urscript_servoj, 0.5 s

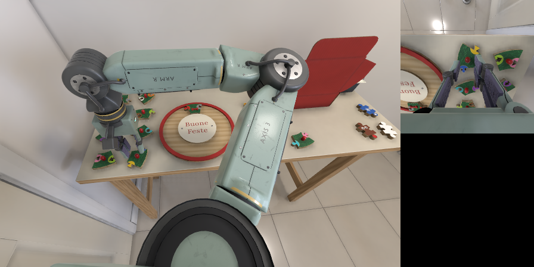R joints 28 105 -72 130 -67 93 -86, 488 222 60, 0 0 -100, -18 98 0, 30. Torso joints 568. Camera 231 5 471, 62 4 -78, 6 -100 0
servoj([0.4949, 1.8352, -1.2625, 2.2626, -1.1727, 1.6274, -1.5006])
rq_move(190)
set_torso([0.568])

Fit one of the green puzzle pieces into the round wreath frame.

servoj([0.4908, 1.8017, -1.3354, 2.2992, -1.2437, 1.5871, -1.4926])
rq_move(235)
